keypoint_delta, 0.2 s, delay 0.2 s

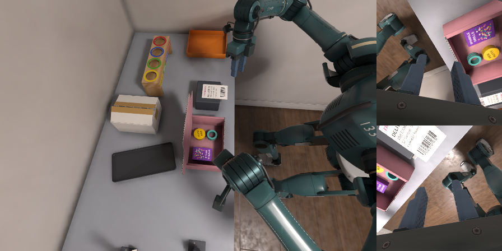R 167 554 487, 3 96 -28, 72 18 67, 36. L 103 554 103, 8 98 20, -70 -9 71, 36. Base. Camera 756, -4 91 42, 100 5 0

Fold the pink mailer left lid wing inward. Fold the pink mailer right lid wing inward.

R428496481484489484508484444 L416475464485495508511491547
